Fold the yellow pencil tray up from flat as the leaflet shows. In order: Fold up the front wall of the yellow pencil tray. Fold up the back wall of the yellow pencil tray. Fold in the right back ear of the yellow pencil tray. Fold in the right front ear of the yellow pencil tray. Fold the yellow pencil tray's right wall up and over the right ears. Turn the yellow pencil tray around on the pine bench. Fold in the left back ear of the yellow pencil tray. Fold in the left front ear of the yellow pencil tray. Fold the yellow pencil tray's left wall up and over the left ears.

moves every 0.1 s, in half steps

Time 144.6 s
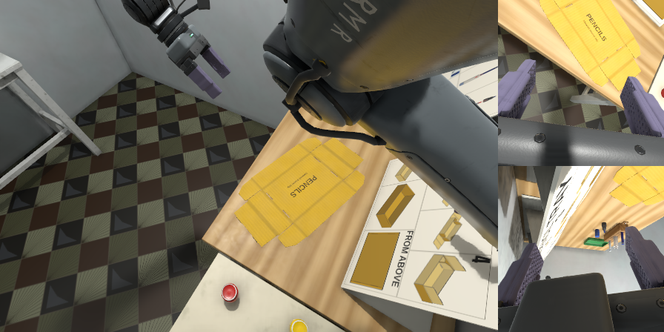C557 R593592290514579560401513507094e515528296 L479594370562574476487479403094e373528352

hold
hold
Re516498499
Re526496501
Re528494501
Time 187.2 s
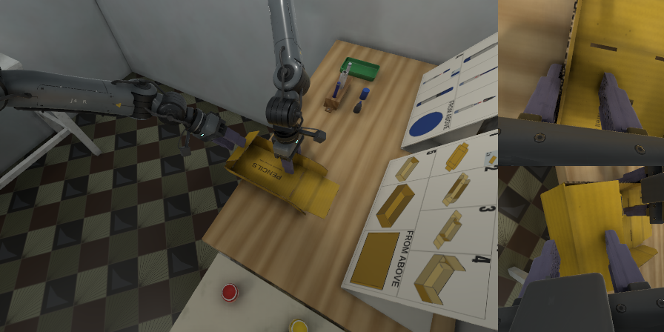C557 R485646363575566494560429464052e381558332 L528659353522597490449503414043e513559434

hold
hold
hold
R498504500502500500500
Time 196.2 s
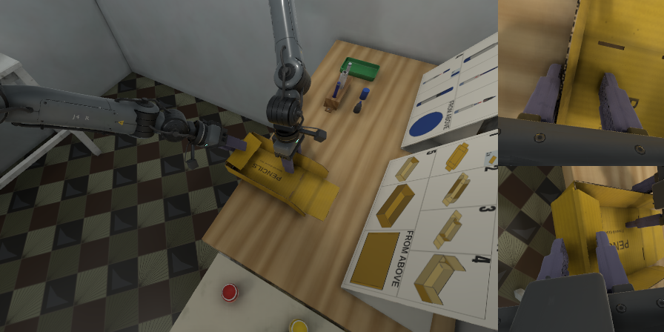C557 R487649365577563512562432461034e387557323 L528659353522597490448502414043e513559435

R498476502514498514500
R500486502519496517500
R502492504521494517500
R502496504519494517500
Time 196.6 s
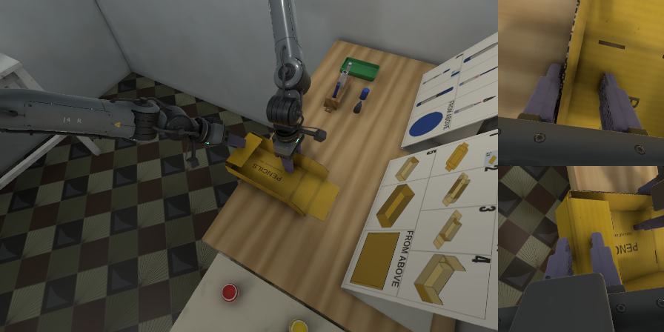C557 R487646365568570524571446454024e387553316 L528659354522597490448503414043e513559435

R502498504512496512500
hold
hold
hold
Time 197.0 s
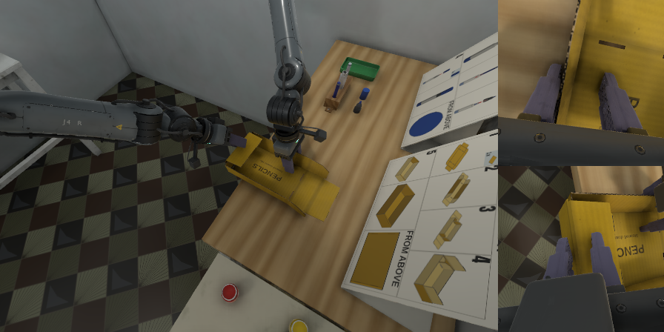C557 R487646366565571527573451453024e389553314 L528659354522597490448503414043e513559435

R500502500 L500502500500500500495
hold
hold
L500502502502500500505
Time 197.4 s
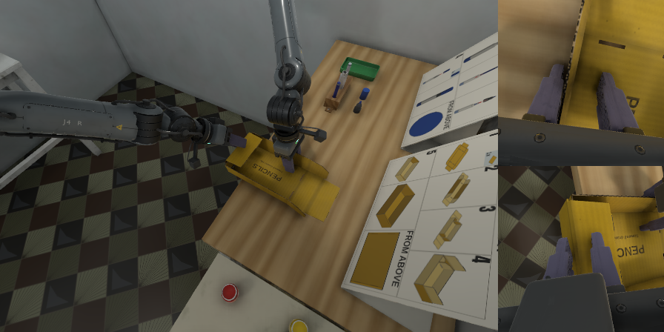C557 R487646366565571527573451453024e389553314 L528659353521597490448502414038e513559435

L500502502
L500502500
R500502500500500500495 L498502498
R500506502504498496500
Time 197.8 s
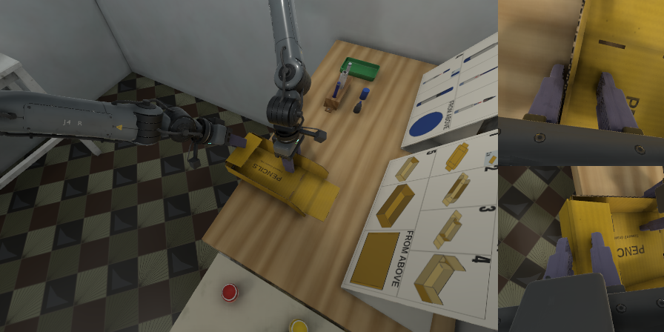C557 R487646366565570527573450453024e389553314 L528659353521597490448503414037e513559434

R500510504508494494500
R500512504510494498500
R500516504508496500500
hold
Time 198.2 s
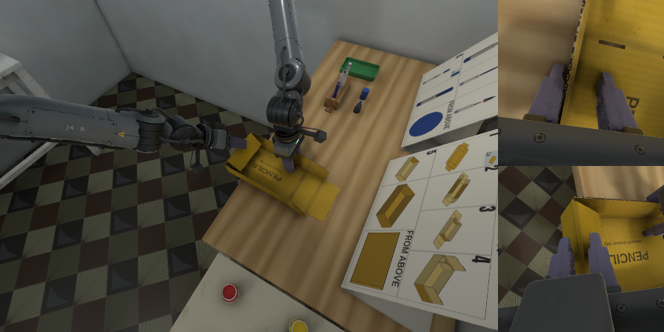C557 R488648366567566534573450453020e390553314 L528659353521597491448503414037e513559434

R496510504502498502500
hold
hold
hold
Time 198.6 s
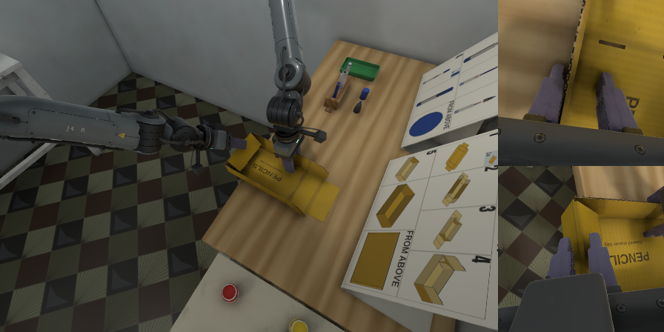C557 R488648366567566534573451453020e390553314 L528659353521597491448503414037e513559434

hold
hold
hold
hold
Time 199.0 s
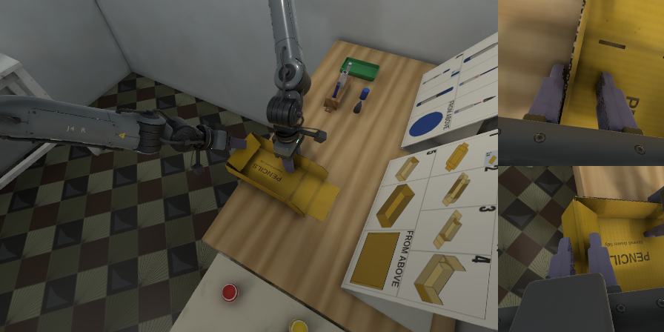C557 R488648366567566534573451453020e390553314 L528659353521597491448503414038e513559434

R496494504496498508504
R494484502490498512511e505490482
R492486492485496517500e505488480
R489496480481494519519e505490484
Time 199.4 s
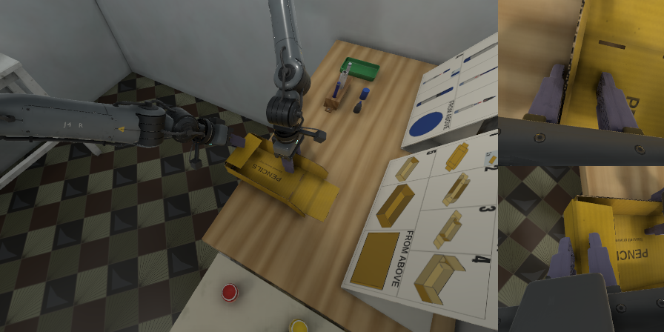C557 R486646365559575529579454459020e391552311 L528659353521597490448503414038e513559434

R487502474481494519500e508492486 L500502500
R485504471481496519516e510492486
R487504468481496519500
R487504468479494519504
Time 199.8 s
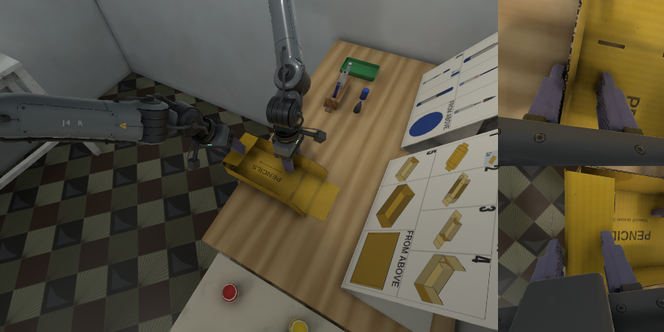C557 R483647358546587519586460469048e393550308 L528659353521597490448503414038e513558434

R487504468479494519500
R487504468481494519503
R491504468481496519500
R495504470481496519500
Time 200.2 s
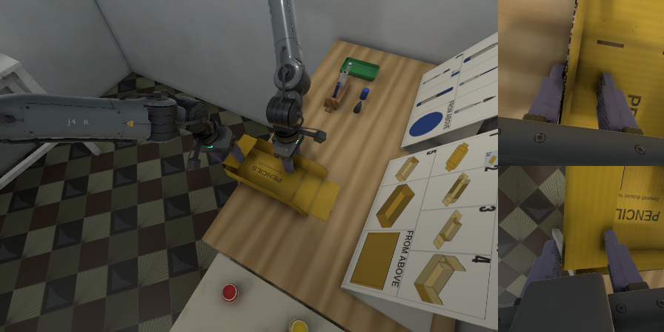C557 R481647351533594506593469478051e396550306 L528659353521597490448503414038e513558434

R499502474481494519500
R501502478481492519506
R504502490488482510500
R506500502496470504500
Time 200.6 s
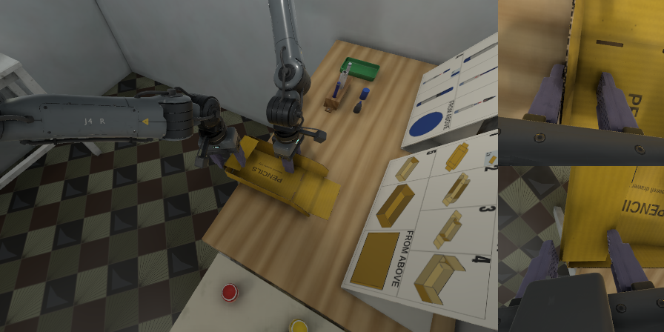C557 R481648348523597499597477492057e402552307 L528659353521597490448503414038e513558434

R504500508498466500500
R504500514500464500500
R502502514502466500500
R504502512500468500500
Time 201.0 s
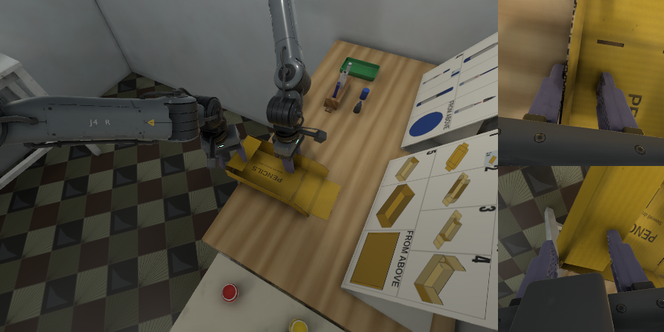C557 R482648350523597504596477518057e405551304 L528659353521597490448503414038e513558434

R502502512500468500500
R500500512502470500500
R500500510502472500500
R500500508500474498500
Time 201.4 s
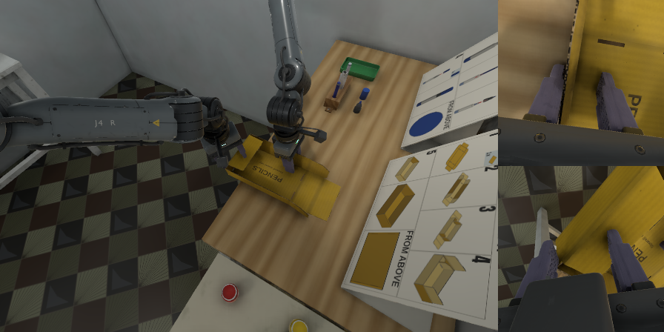C557 R482648352520597509589478539057e408550303 L528659353522597490448503414038e513558434

R502500506500484498500
hold
hold
hold
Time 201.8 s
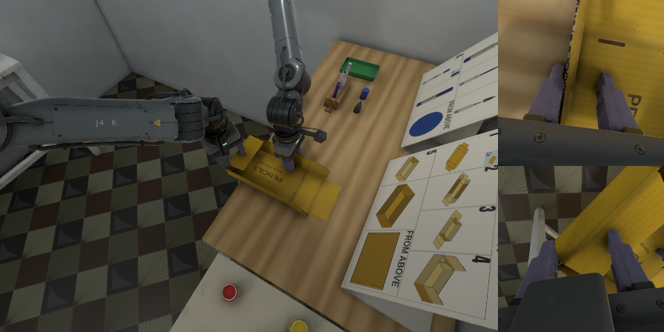C557 R482648352520597510587477544057e409550302 L528659353522597490449503414037e513558434

R494500490502496500500 L498502498500500500496
R485500480502488500500
R491500474500480498500 L496502498
R505500474500472498500 L496502498500500500506
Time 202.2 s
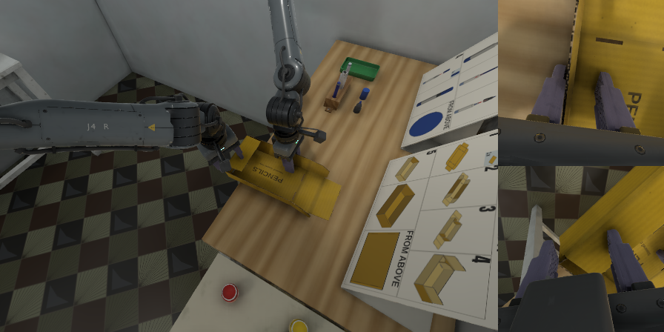C557 R480648349519597513581477554057e408547300 L527659353522597490449503414033e513558434

R519500477500470500500 L498502498
R526500485500470500500
R522500497500470500500
R516500509500474500500
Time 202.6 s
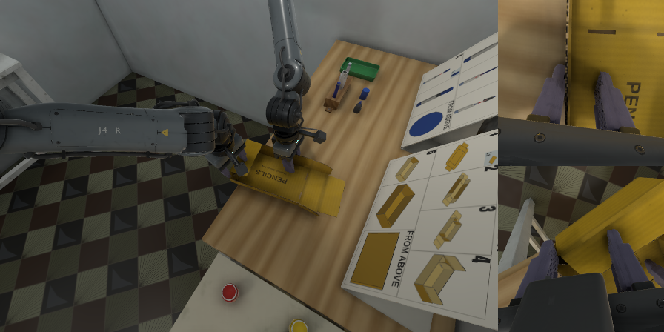C557 R483648346515598517567478571057e414546298 L528659353522597490449503414033e513558433

R513500516500484498500
R513500520
R511500516
hold
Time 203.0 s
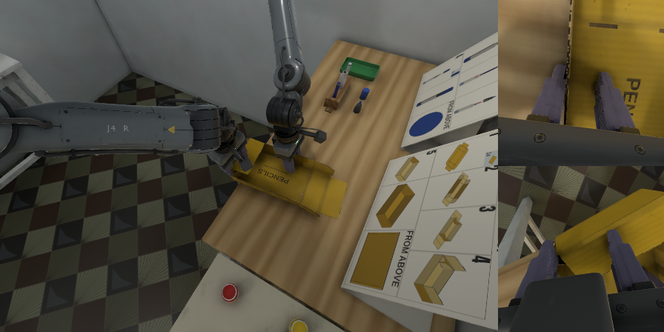C557 R484648348514598517564478574057e416547298 L528659353522597490449503414034e513558433

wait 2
R504500504 L496502498
R500500502 L496500498500500500504
L500492500
L506484502498500500496
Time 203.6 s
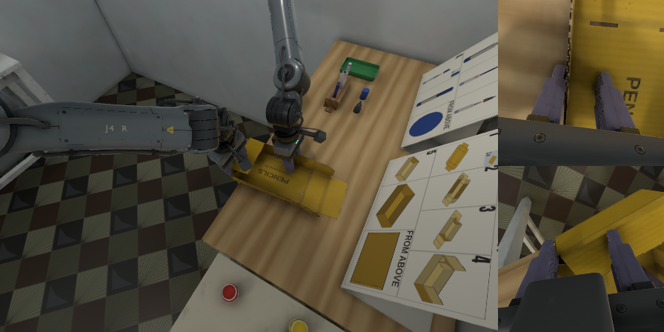C557 R484648348515597517563477574057e415547298 L528659353522597491449503414034e513558434

L524486503492492504500
L534494507488484506500
L524500505492488504500
L508500502
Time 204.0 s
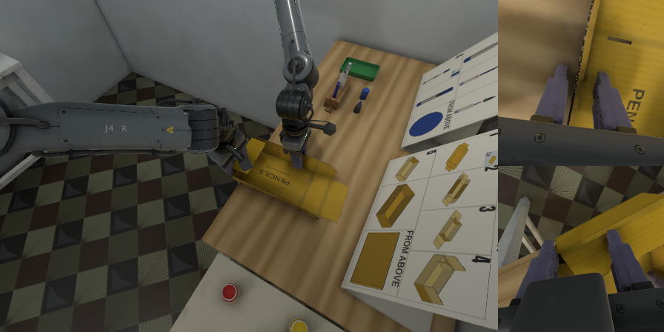C557 R484648348515597518563477574057e415547298 L533657354520597486456496410030e515559438

hold
R498502500 L500500500500498500470
hold
hold
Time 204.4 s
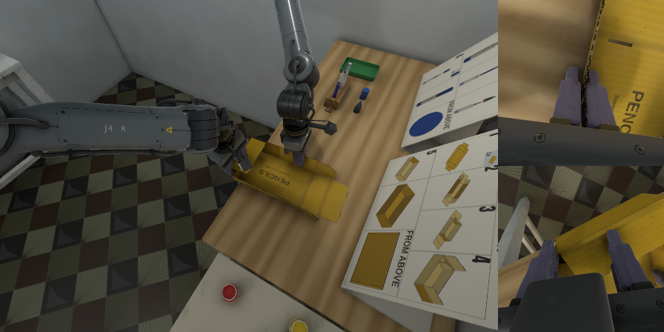C557 R484647348515597518563477574057e415547298 L533657354520597486457496410006e515559438

hold
hold
L500506500
L498510500500500500500
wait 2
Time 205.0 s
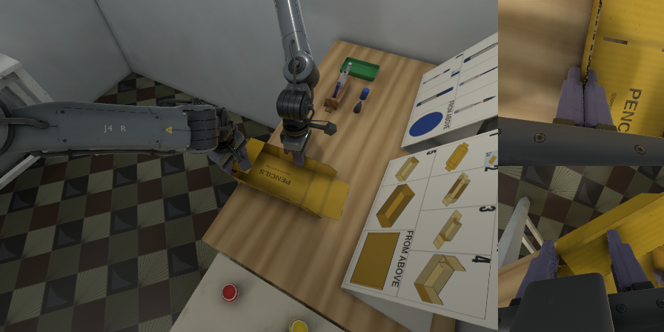C557 R484648348515597518563477574057e415547298 L533657354520597486456496410005e515559438

R494500494504500498500 L500506502
R488500486506498496500 L500502502
R485500478506494496500 L498500500
R489500476504492496500
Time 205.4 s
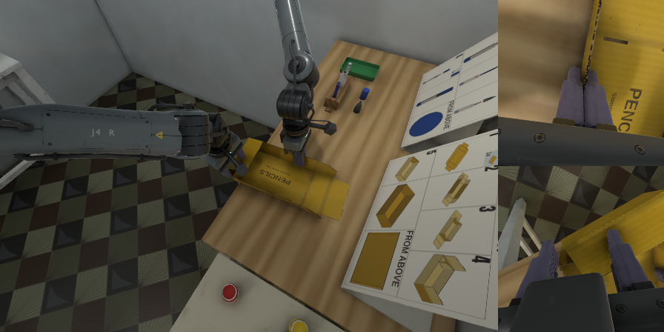C557 R482647346517596522561472574057e412544296 L533657354520597486457496410005e515559438

R505500476502492498500
R523502479502492500500
R537502483
R538500489
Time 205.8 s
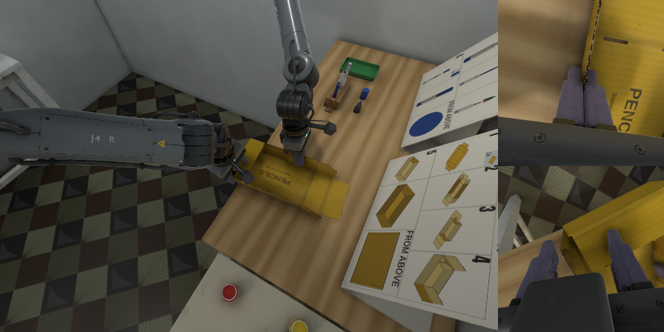C557 R485648341517595524557470577057e415544295 L533657354520597486457496410005e515559438

R526500499
R514500514 L500500500
R507500518
R505500516
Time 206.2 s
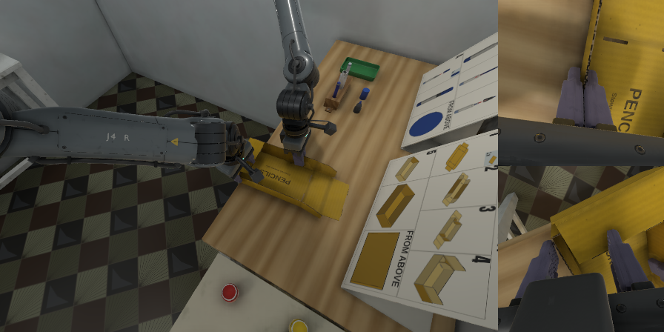C557 R490647343517596524557471577057e418545296 L533657354520597486456496410005e515559438

hold
R500502504
hold
R500500500
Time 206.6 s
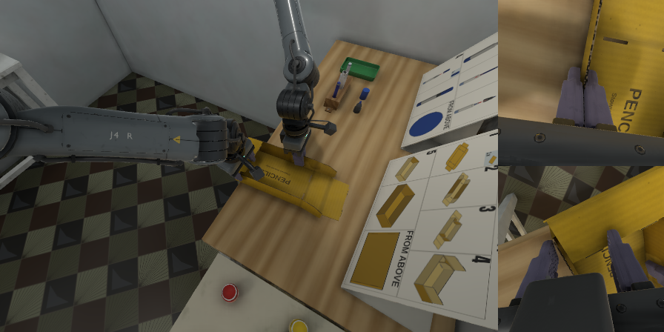C557 R490648344517596524557471577057e418546297 L533657354520597486456496410005e515559438

hold
R498500500500502500500
R486502498504512496500
R474504499508522494500
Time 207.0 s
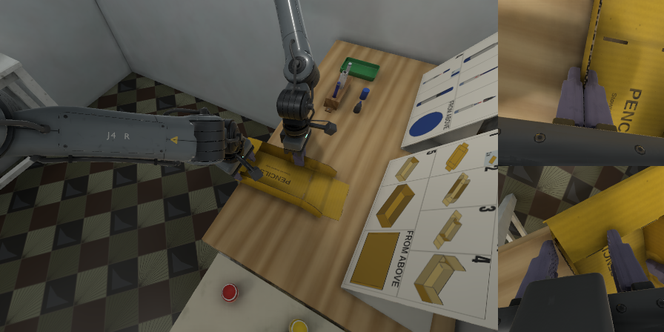C557 R489648344519595524559469574057e416545297 L533657354520597486456496410005e515559438

R462504503510528492500
R462504507510532490500
R466504509506534492500
R474502511504534496500
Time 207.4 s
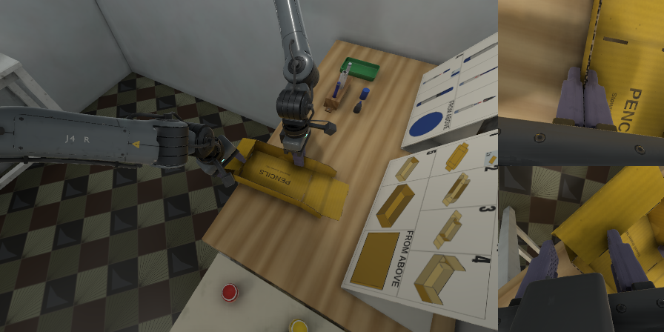C557 R482648345530592525571461559057e403543297 L533657354520597486456496410005e515559438

R486502510502534498500
R500502506500532500500
R514502498500532500500
R526502487500530500500
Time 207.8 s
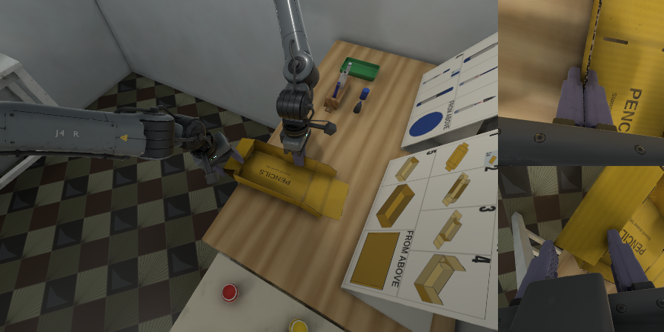C557 R481648346537591517584459536057e398545300 L533657354520597486457496410005e515559438

R531502483500518500500
R535502485498504498500
R532504491498486496500
R524506499500474496500
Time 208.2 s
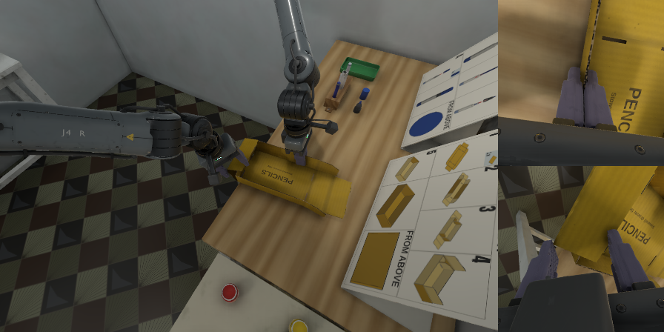C557 R484647344535592515586462534057e401545300 L534657354521597487458497409005e515559438

R520508501500468494500
R520510501500468494500
R522512499496480498500
R526512495492492500500
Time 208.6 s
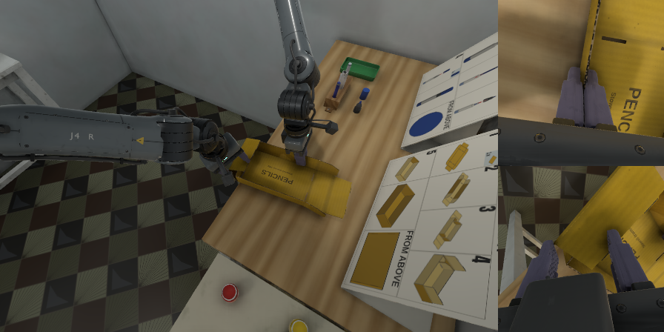C557 R485646345529593522578464550057e406545298 L534657354521597487458497409005e515559438

R522514495494498498500
hold
hold
hold
